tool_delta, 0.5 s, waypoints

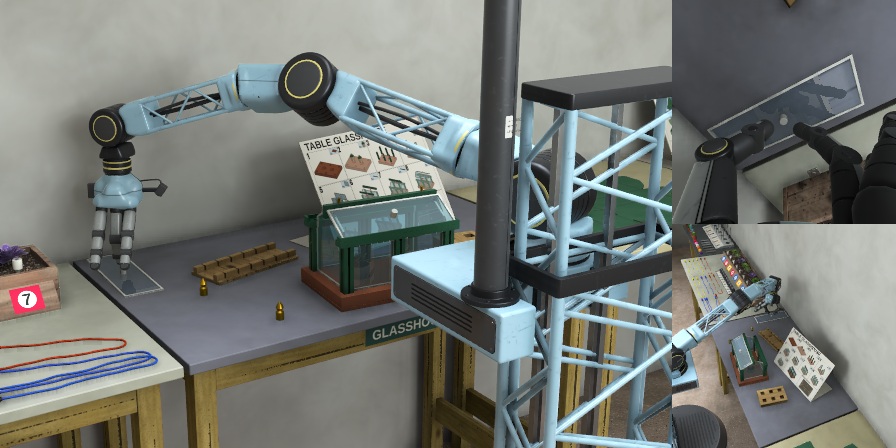R -466 737 2105, 0 100 -3, 0 -3 -100, 25, tips 0 -26 176, 30 124 157, 0 23 178, -30 125 157. Base. Camera 792, 0 31 95, 100 1 0

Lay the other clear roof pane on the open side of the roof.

R500499527500500499501t500500500i500501500m500501500r500500500 B500500500
